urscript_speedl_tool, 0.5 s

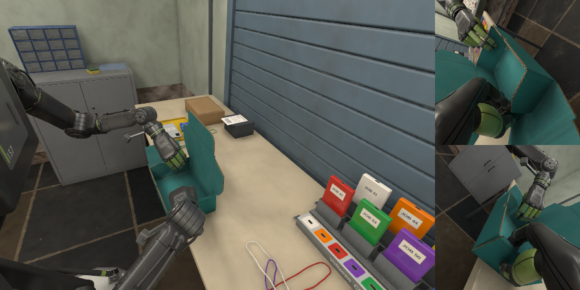R -84 549 469, 17 92 35, -44 -25 86, 13, tips 15 37 122, 23 65 125, 6 65 123, -10 43 56, -22 42 50. L -147 553 692, 38 91 18, -44 0 90, 0, tips 15 -39 123, 21 -51 125, 3 -52 125, -12 -52 120, -27 -53 108. Base. Camera 592, 1 55 84, 100 -2 0

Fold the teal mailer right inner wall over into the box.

speedl(in_tool([0.000, 0.000, 0.002, 0.16, 0.00, -0.06]), a=5) # right
rq_move(255) # right
set_thumb([-0.002, 0.018, -0.008]) # right
set_index([-0.001, -0.008, -0.002]) # right
set_middle([0.000, -0.006, -0.002]) # right
set_ring([0.000, 0.000, 0.000]) # right
set_little([0.001, -0.001, 0.003]) # right
speedl(in_tool([0.000, 0.000, 0.000, 0.00, 0.00, 0.00]), a=5) # left
rq_move(255) # left
set_thumb([0.000, 0.000, 0.000]) # left
set_index([0.000, 0.000, 0.000]) # left
set_middle([0.000, 0.000, 0.000]) # left
set_ring([0.000, 0.000, 0.000]) # left
set_little([0.000, 0.000, 0.000]) # left
set_base([0.000, 0.000, 0.000])
